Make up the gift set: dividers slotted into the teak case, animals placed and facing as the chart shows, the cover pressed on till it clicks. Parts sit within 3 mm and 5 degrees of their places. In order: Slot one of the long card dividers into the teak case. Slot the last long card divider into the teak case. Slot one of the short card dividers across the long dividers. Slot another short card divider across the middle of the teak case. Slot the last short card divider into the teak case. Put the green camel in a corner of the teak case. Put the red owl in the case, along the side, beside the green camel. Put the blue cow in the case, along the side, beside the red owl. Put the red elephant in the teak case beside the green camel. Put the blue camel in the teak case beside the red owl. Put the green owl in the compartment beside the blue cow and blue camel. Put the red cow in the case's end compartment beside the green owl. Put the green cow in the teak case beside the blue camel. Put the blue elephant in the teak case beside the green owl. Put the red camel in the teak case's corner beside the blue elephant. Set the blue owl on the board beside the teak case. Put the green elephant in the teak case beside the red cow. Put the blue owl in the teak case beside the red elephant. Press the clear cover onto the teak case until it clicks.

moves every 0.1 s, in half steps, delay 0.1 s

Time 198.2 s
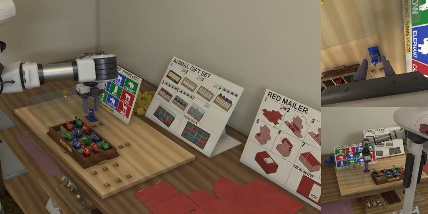C527 R439717664500600500581500559038e463633579

hold
R500500500500500500461
hold
hold
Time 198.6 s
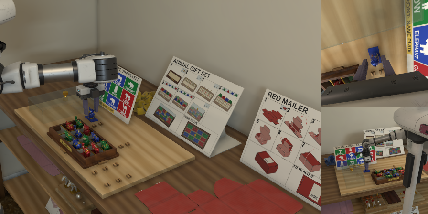C527 R439718664500600500581500559038e463633579

hold
hold
hold
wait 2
R500490500
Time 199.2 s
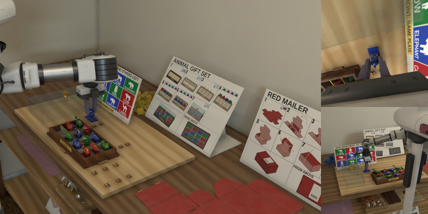C527 R439718663500600500581500559023e463633579

R500476500
R500454500
R500436498
R497432494
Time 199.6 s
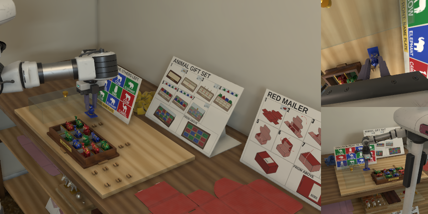C527 R439711663500600500581500559023e463630579

R492438489
R481458467
R465476441
R448488411
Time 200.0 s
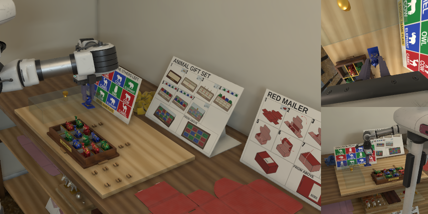C527 R436700658500600500581500559023e463623574

R434496389500498500500e507486426
R429500379
R430502385498496502500
R443508408498496502500
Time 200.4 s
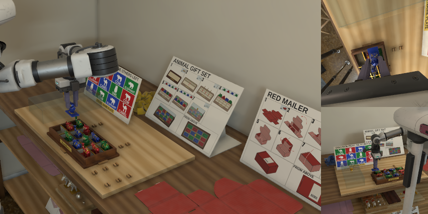C527 R422699634501600501580499560023e465619559

R460520435498496502500
R478532465
R492538485
R497530496
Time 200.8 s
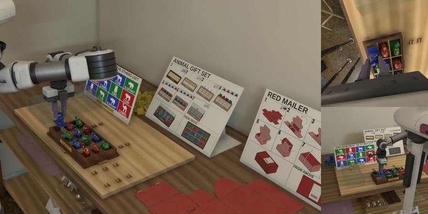C527 R415704622500600500578500562023e465619551

R500518500
R500508500
hold
hold
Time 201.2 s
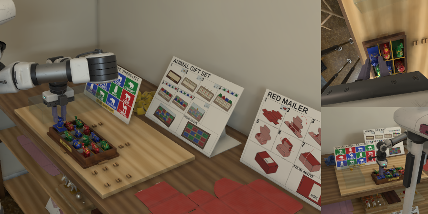C527 R415708622500600500578500562023e465622551

R500500500
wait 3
R500506498
R500512498
R500514498
R500512500
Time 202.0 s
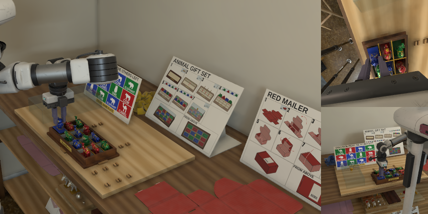C527 R415709622500600500578500562023e466622552

R500514500
R500518500
R500520500
R500520500
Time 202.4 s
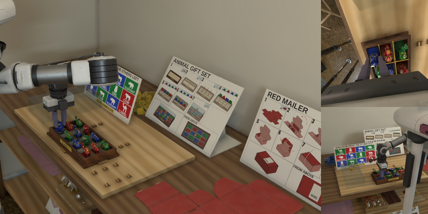C527 R415713622500600500579500562023e466624552

R500516500
R500510500
hold
hold
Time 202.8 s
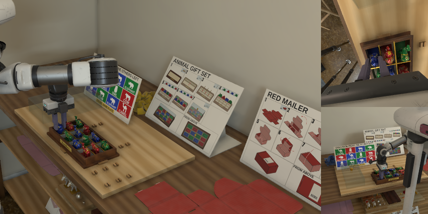C527 R415715622500600500578500562023e466626553

R500500500
hold
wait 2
R500502500500500500510
R500502500500500500507
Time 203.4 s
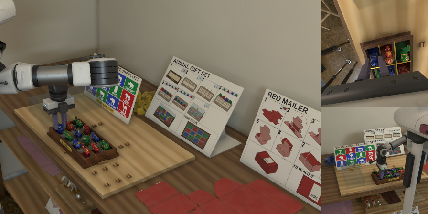C527 R415715622500600500578500562023e466626553

hold
hold
hold
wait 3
R500494500
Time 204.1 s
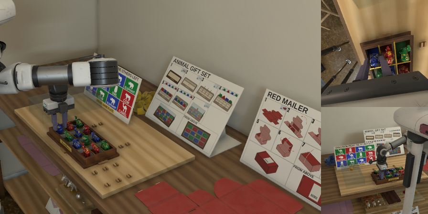C527 R415716622500600500578500562030e466626553

R500484500
R500466500
R500450502500500500512
R499446508
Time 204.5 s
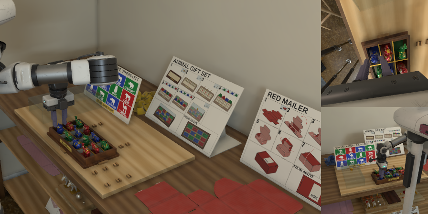C527 R415710622500600500578500562030e466624552

R499452518
R496468543
R494484568
R492494592
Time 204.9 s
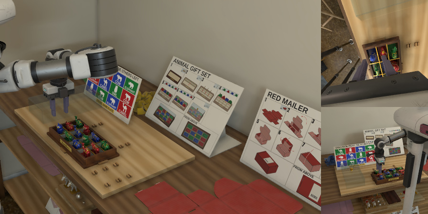C527 R414701628500600500578500562042e465618555

R491500611
R488502619
R488502619
R490500619
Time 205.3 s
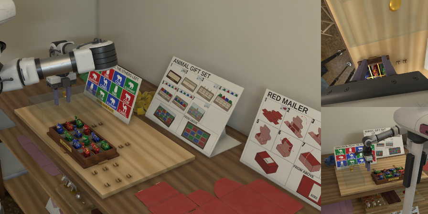C527 R412701652499600500578501562042e463621576

R490500619502500498500
R490500607
R491502588
R495502561
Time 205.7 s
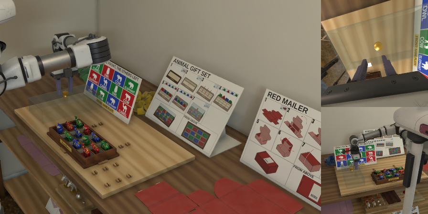C527 R409701676500600500578500562042e455624597

R500500538
R501500518
hold
R502500500500500500500
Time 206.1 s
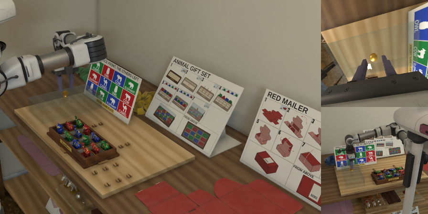C527 R408701684500600500578500562042e451626605

R502500500
hold
hold
R498506498
R496514499
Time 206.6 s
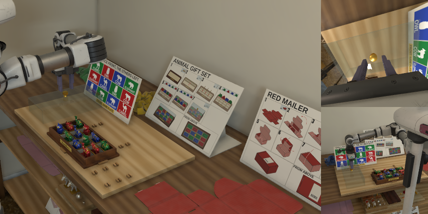C527 R408701684500600500578500562042e451626605

R496526499
R498534500
R498530500
R498520500
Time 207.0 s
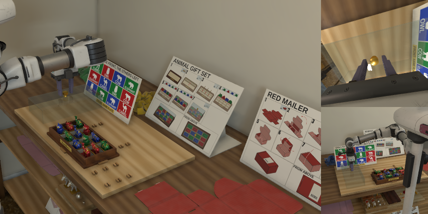C527 R408707683500600500578500562042e451628605

hold
R500502500
R500500500500500500460
R500500500500500500460
R500500500500500500460
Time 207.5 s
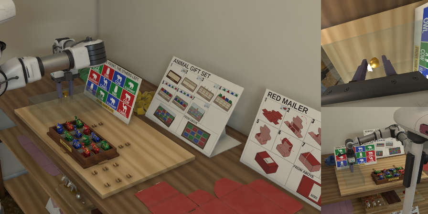C527 R408709683500600500578500562042e451630606

R500500500500500500460
hold
hold
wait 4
R500492500
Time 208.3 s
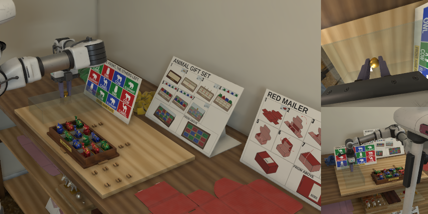C527 R408709683500600500578500562023e451630606

R500478500
R500456500
R502436500
R502424500
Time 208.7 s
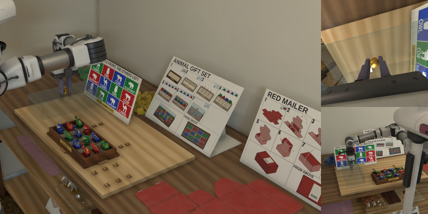C527 R408702683500600500578500562023e451627605

R502424498500502500500
R507438483500510500500
R517456463500522500500
R527476437498538500500
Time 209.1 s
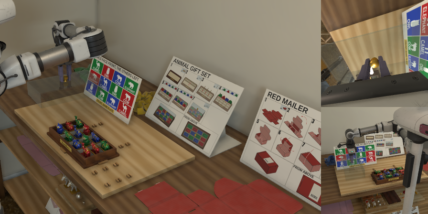C527 R409688681500600500582500558023e451620602

R537490413498552500500
R545496396498562500500
R549498385496566501500
R549498383496568503500e528482380
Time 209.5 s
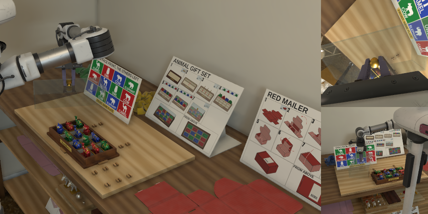C527 R418686661500600499598500519024e458614585

R549498383496568503500
R549498383496570503500
R549496383496570501500
R549498385498568500500e493508363
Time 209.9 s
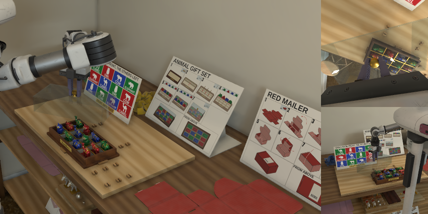C527 R428687636497600498594502467024e462609558

R548500391498564502500e489528362
R542504406499556504500
R533512424498544502500
R519524453498528500500
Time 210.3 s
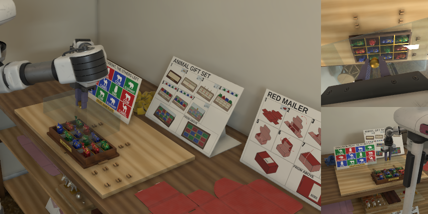C527 R438687614495600499570503428023e459611529

R509534476498514500500
R503536493500506500500
R502532498
R500522500
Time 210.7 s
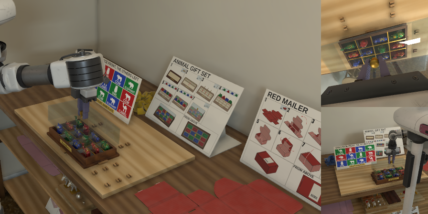C527 R440695609495600499562502422023e458613522

R500514500
hold
hold
hold
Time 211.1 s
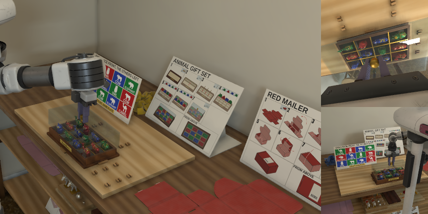C527 R440698609495600499562502422023e458615523

hold
hold
R500498500
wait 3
R498500502
R498504502500502500500
R500508502
R498506500
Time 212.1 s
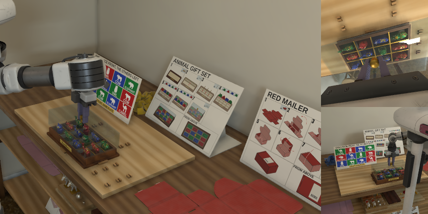C527 R440699609495600499561502421023e459616524

R494504499
R492504499
R494506501500500498500
R498506500499500496500
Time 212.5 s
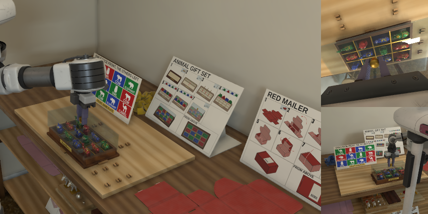C527 R439701609495600499561502421024e459616524

R498506500501500496500
R498508498501500496500
R498508498501500496500
R498508500
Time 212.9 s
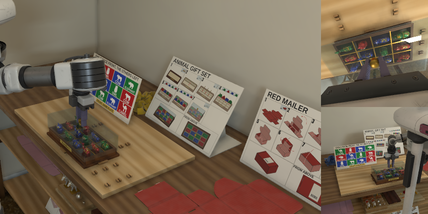C527 R439703609499600499561500421023e459616525

R500508500
hold
R500500500
hold
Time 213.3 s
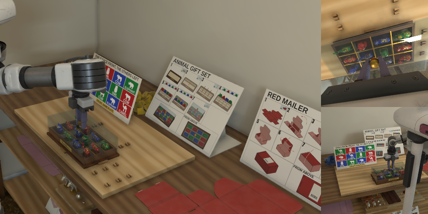C527 R439705609499600500561500421023e460617526

R500498500
hold
R500500500
R500504500
R500506500
R500508500
R500510500
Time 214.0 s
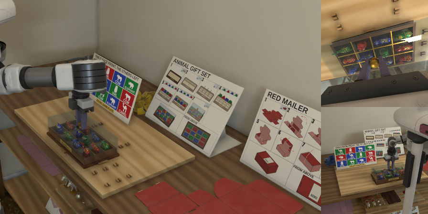C527 R439706609499600499561500421024e460618526

R500514502
R500518502500500500500
R500520502
R502522502
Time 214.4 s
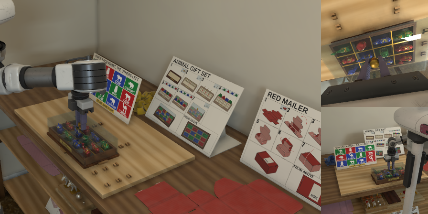C527 R438706609500600499561500421024e460618526

hold
R502518502
R500512502
R500504502
R500498502
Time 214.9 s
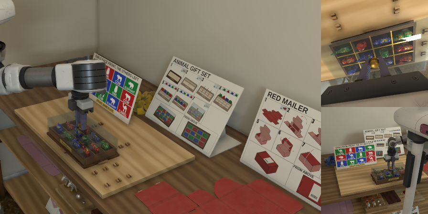C527 R438706609500600500561500421024e460618526

R500494502
hold
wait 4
R500498500
hold
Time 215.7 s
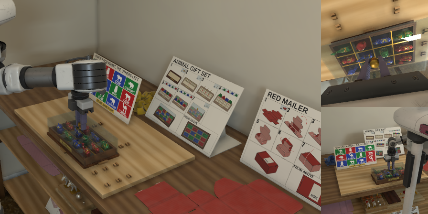C527 R438706609500600499561500421023e460618526

hold
hold
R500500500500500500526
hold
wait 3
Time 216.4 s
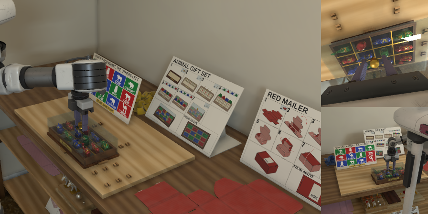C527 R438706609500600500561500421049e460618526

hold
R500496500
R500488502
R500476502
R500462500
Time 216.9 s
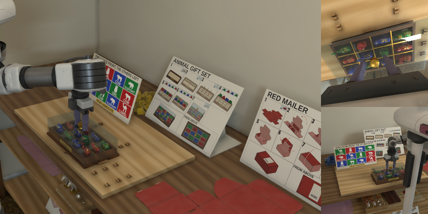C527 R438705609500600500561500421049e460617526

R495452495
R488446490
R479444485
R472444478
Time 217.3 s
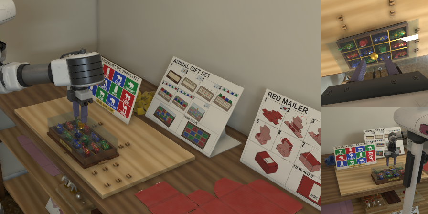C527 R437695608500600500561500421049e457611523

R470446474e484500464
R472450478e493520467
R477460483
R484474488
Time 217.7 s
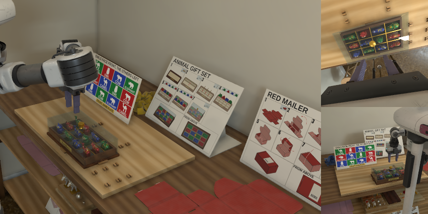C527 R431683603500600500561500421049e454610516

R491484493
hold
hold
hold
